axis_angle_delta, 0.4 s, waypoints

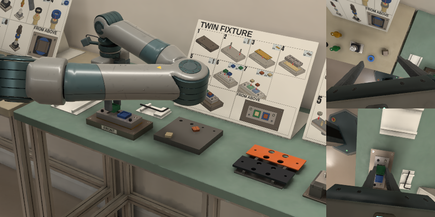R 376 -396 69, 0 0 -100, 91 -42 0, 31. L 672 37 284, 0 0 -100, 0 -100 0, 128. Camera -1098 -820 817, 88 16 -45, 17 -98 -1

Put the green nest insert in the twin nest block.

right position: 0.0 -0.1 -1.4; rotation: 0.11 0.10 -0.99 0.5; gripper: 0.0
left rotation: -0.66 -0.74 -0.10 0.1
